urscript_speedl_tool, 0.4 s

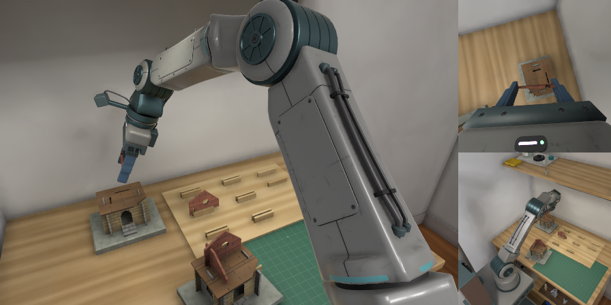R -243 407 614, -41 90 -12, -28 0 96, 69. Base. Camera 592, 0 51 86, 100 -1 0

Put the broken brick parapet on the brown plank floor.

speedl(in_tool([0.041, 0.022, 0.128, 0.15, 0.00, -0.36]), a=5)
rq_move(125)
set_base([0.000, 0.000, 0.000])
